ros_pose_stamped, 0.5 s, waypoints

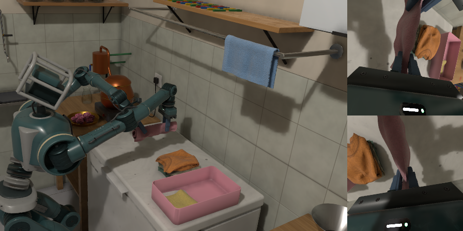R 611 -117 148, -2 -1 -100, 4 100 -1, 16. L 482 -113 153, 49 -35 -80, -1 -92 39, 16. Base. Camera -280 -1533 927, 51 77 -39, 85 -52 8
right_pose: {position: {x: 0.6109, y: -0.1166, z: 0.1480}, orientation: {x: -0.018, y: -1.000, z: 0.003, w: 0.009}}
right_gripper: {position: 0.0158}
left_pose: {position: {x: 0.4825, y: -0.1135, z: 0.1534}, orientation: {x: 0.948, y: 0.044, z: 0.247, w: 0.197}}
left_gripper: {position: 0.0159}
base: {forward: 0.0000, left: 0.0000, turn_left: 0.000}

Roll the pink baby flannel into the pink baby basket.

right_pose: {position: {x: 0.6113, y: -0.1178, z: 0.1478}, orientation: {x: -0.017, y: -1.000, z: 0.002, w: 0.009}}
right_gripper: {position: 0.0143}
left_pose: {position: {x: 0.4822, y: -0.1143, z: 0.1533}, orientation: {x: 0.948, y: 0.044, z: 0.247, w: 0.196}}
left_gripper: {position: 0.0145}
base: {forward: 0.0000, left: -0.0116, turn_left: 0.000}
